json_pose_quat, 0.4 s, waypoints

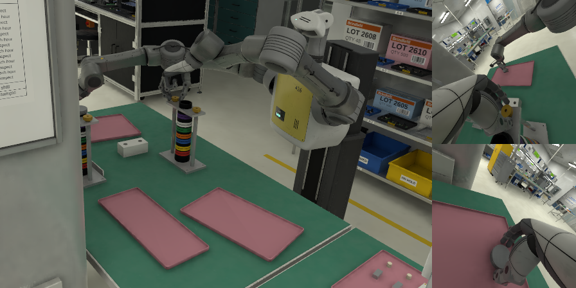R 855 -468 21, 0 0 -100, 86 -51 0, 59, tips 13 14 134, 26 88 135, 7 88 135, -11 43 72. L 535 -132 231, 0 0 -100, -74 67 0, 25, tips 15 -29 134, 26 -73 136, 6 -68 134, -11 -46 61. Base. Camera 1109 1216 755, -44 -79 -43, -89 45 9
{"right": {"position": [0.855, -0.468, 0.021], "rotation": [0.001, -0.869, -0.495, 0.001], "gripper": 0.059, "thumb": [0.013, 0.014, 0.134], "index": [0.026, 0.088, 0.135], "middle": [0.007, 0.088, 0.135], "ring": [-0.011, 0.043, 0.072]}, "left": {"position": [0.535, -0.132, 0.231], "rotation": [0.001, 0.403, -0.915, 0.000], "gripper": 0.025, "thumb": [0.015, -0.029, 0.134], "index": [0.026, -0.073, 0.136], "middle": [0.006, -0.068, 0.134], "ring": [-0.011, -0.046, 0.061]}, "base": [0.000, 0.000, 0.000]}

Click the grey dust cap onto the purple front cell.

{"right": {"position": [0.854, -0.469, 0.021], "rotation": [0.002, -0.869, -0.495, 0.000], "gripper": 0.058, "index": [0.026, 0.089, 0.135], "middle": [0.007, 0.089, 0.136], "ring": [-0.010, 0.043, 0.071]}, "left": {"position": [0.535, -0.133, 0.231], "rotation": [-0.001, 0.699, -0.716, -0.001], "gripper": 0.033, "thumb": [0.015, -0.026, 0.134], "index": [0.026, -0.075, 0.136], "middle": [0.007, -0.076, 0.135], "ring": [-0.011, -0.043, 0.070]}, "base": [0.000, 0.000, 0.001]}
